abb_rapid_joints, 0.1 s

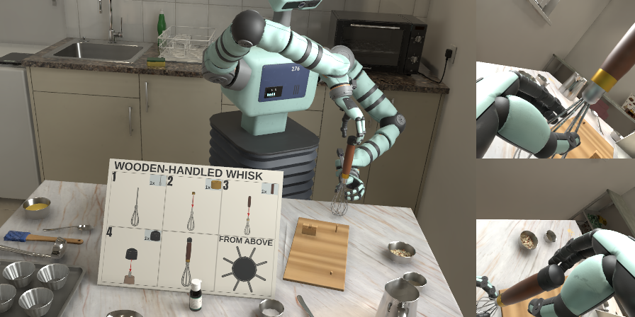R joints 127 40 -101 113 -126 80 -99, 459 10 1062, 0 0 -100, 100 1 0, 42, tips 13 12 104, 18 67 105, 4 66 105. L joints 39 42 -75 107 103 52 3, 461 14 882, 35 -94 -5, -94 -35 -5, 21, tips 14 -20 104, 17 -52 105, 3 -55 104. Torso joints 250. Base. Camera 1472 -874 1582, -81 42 -42, 44 90 5
T_ROB_R: MoveAbsJ [127.0,39.6,-101.1,112.7,-126.0,79.5,-98.5], vmax, fine, tool0;
T_ROB_R: g_MoveTo 42.1;
T_ROB_R: Set_thumb [12.8,11.7,104.2];
T_ROB_R: Set_index [17.9,66.5,105.2];
T_ROB_R: Set_middle [3.8,66.3,105.3];
T_ROB_L: MoveAbsJ [38.6,42.4,-74.8,107.1,102.7,52.1,3.4], vmax, fine, tool0;
T_ROB_L: g_MoveTo 21.3;
T_ROB_L: Set_thumb [14.3,-19.6,104.4];
T_ROB_L: Set_index [17.3,-52.5,105.1];
T_ROB_L: Set_middle [2.9,-54.6,104.2];
Set_torso [250.1];
Set_base [0.0,0.0,0.0];

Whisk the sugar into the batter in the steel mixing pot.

T_ROB_R: MoveAbsJ [126.8,39.3,-101.2,112.4,-126.2,79.4,-98.4], vmax, fine, tool0;
T_ROB_R: g_MoveTo 34.2;
T_ROB_R: Set_thumb [12.8,16.2,104.2];
T_ROB_R: Set_index [17.9,61.7,105.2];
T_ROB_R: Set_middle [3.8,61.4,105.2];
T_ROB_L: MoveAbsJ [38.6,42.3,-74.8,107.0,102.6,52.0,3.5], vmax, fine, tool0;
T_ROB_L: g_MoveTo 6.6;
T_ROB_L: Set_thumb [12.3,-34.6,101.4];
T_ROB_L: Set_index [17.4,-44.4,102.8];
T_ROB_L: Set_middle [3.4,-48.2,101.4];
